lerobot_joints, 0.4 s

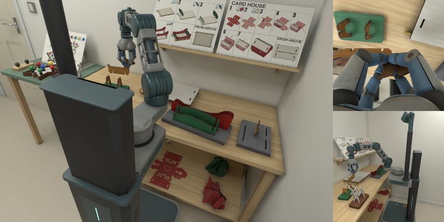R joints 6 -53 32 69 -2 80 170, 530 320 1023, -1 -1 -100, -51 -86 1, 9, tips 0 -13 156, 12 0 157, 0 15 156, -15 0 156. Torso joints 589. Base. Camera -475 -316 1487, 78 27 -57, 37 -93 6
{"j1.pos": 5.6, "j2.pos": -52.8, "j3.pos": 31.8, "j4.pos": 69.2, "j5.pos": -2.4, "j6.pos": 79.7, "j7.pos": 170.5, "grip.pos": 5, "thumb_x.pos": 0.0, "thumb_y.pos": -12.5, "thumb_z.pos": 156.2, "index_x.pos": 12.4, "index_y.pos": 0.0, "index_z.pos": 156.9, "middle_x.pos": 0.0, "middle_y.pos": 15.1, "middle_z.pos": 156.4, "ring_x.pos": -15.1, "ring_y.pos": 0.0, "ring_z.pos": 156.4, "t1.pos": 588.9, "forward.pos": 0.0, "left.pos": 0.0, "turn_left.pos": 0.0}

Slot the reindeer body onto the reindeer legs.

{"j1.pos": -13.9, "j2.pos": -32.1, "j3.pos": 35.6, "j4.pos": 68.8, "j5.pos": -0.7, "j6.pos": 75.9, "j7.pos": 172.5, "grip.pos": 0, "thumb_x.pos": 0.0, "thumb_y.pos": -3.3, "thumb_z.pos": 151.6, "index_x.pos": -2.9, "index_y.pos": 0.0, "index_z.pos": 148.1, "middle_x.pos": 0.0, "middle_y.pos": 0.0, "middle_z.pos": 148.2, "ring_x.pos": -0.4, "ring_y.pos": 0.0, "ring_z.pos": 148.3, "t1.pos": 588.8, "forward.pos": 0.1, "left.pos": 0.0, "turn_left.pos": 0.0}
